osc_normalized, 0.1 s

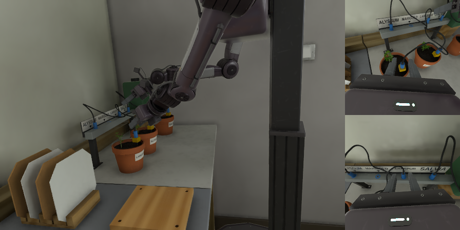R 600 65 1022, 78 30 -55, 36 -93 1, 32. L 382 275 976, 82 -19 -54, -22 -97 -1, 32. Base. Camera -110 897 1165, 47 -86 -21, -88 -46 -8

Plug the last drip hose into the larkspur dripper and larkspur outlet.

[-0.128, -0.030, 0.026, 0.005, -0.006, 0.000, 0.41, -0.047, -0.004, 0.010, 0.000, 0.000, 0.000, 0.42, 0.000, 0.000, 0.000]
